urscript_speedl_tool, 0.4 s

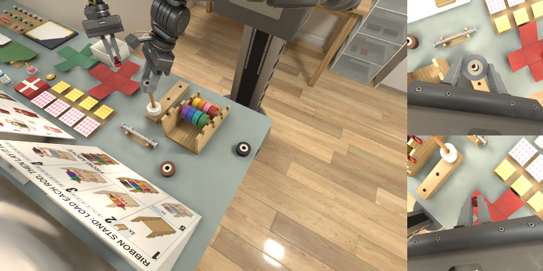R -286 455 598, 19 89 -41, -91 0 -42, 10. L -156 448 471, -41 89 -19, -42 0 91, 48. Camera 1437, 3 84 53, 100 -3 0

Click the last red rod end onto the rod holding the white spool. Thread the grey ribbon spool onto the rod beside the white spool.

speedl(in_tool([0.000, 0.000, 0.000, 0.00, 0.00, 0.00]), a=5) # right
rq_move(255) # right
speedl(in_tool([-0.030, 0.001, 0.057, 0.00, 0.00, 0.00]), a=5) # left
rq_move(167) # left
